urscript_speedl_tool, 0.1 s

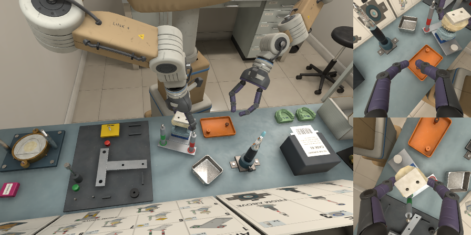R 41 535 428, 18 98 12, 58 -1 -82, 62, tips 0 -41 146, 0 38 146. L 229 526 464, -39 74 -55, -81 0 58, 12, tips 0 15 146, 0 -14 147. Base. Camera 630, 3 78 63, 100 -4 0

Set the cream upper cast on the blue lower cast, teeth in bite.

speedl(in_tool([-0.008, -0.001, 0.030, 0.00, 0.00, 0.00]), a=5) # right
rq_move(159) # right
set_thumb([0.000, 0.000, 0.000]) # right
set_index([0.000, 0.000, 0.000]) # right
speedl(in_tool([0.000, 0.000, 0.000, 0.00, 0.00, 0.00]), a=5) # left
rq_move(230) # left
set_thumb([0.000, 0.000, 0.000]) # left
set_index([0.000, 0.000, 0.000]) # left
set_base([0.000, 0.000, 0.00])
